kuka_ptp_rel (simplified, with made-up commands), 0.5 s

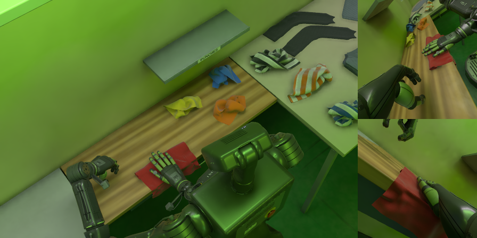R joints 38 9 -100 95 -34 -92 101, 412 51 755, 55 0 -83, 83 0 55, 29, tips 55 104 75, 26 141 100, 5 153 102, -18 144 98, -40 123 85. L joints 36 41 -21 92 79 -88 -47, 488 249 893, -1 -1 -100, -34 94 0, 35, tips 15 -22 125, 24 -72 125, 6 -72 125, -10 -41 66, -21 -39 59. Torso joints 416. Base. Camera -325 439 2433, 46 -31 -83, -62 -79 -5

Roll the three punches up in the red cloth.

R: PTP_REL {A1 -0.26, A2 -0.08, A3 -0.09, A4 -0.55, A5 -0.23, A6 0.29, A7 0.32}
R: SET_index({index_x 0.6, index_y -0.6, index_z -0.1})
L: GRIP(34.8)
